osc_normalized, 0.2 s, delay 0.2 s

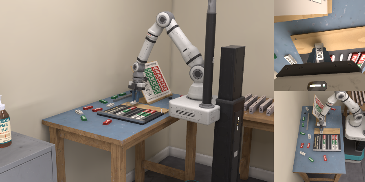R 478 134 52, -1 17 -99, -100 -8 0, 23. Base. Camera -1015 1860 669, 63 -74 -24, -76 -65 0

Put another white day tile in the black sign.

[-0.003, -0.003, -0.002, 0.000, 0.000, 0.000, 1.00, 0.000, 0.000, 0.000]
